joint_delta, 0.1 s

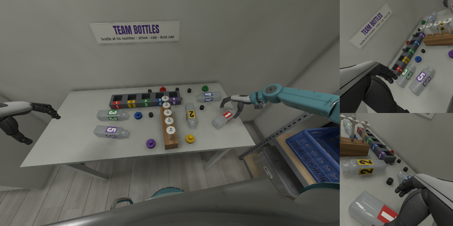R joints 69 70 -91 72 131 -37 -45, 489 -435 97, -9 23 -97, 92 39 0, 81, tips 15 -1 124, 21 95 125, 4 94 125. L joints 113 96 -103 125 89 -58 5, 397 373 293, 0 0 -100, -90 43 0, 85, tips 15 3 124, 21 -97 125, 4 -97 125. Torso joints 352. Base. Camera 128 -13 621, 61 -11 -78, -18 -98 0

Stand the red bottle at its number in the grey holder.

R478488512473520498466501t500500500i500500500m500501500 L500499500500499500501499t500500500i500500500m500499500
